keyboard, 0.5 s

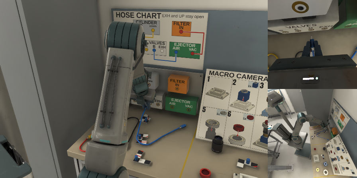R 39 578 1002, 18 89 41, 91 0 -40, 13. Base. Camera 1490, -2 43 90, 100 4 0

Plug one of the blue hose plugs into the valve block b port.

> d3 w6 i1 x13
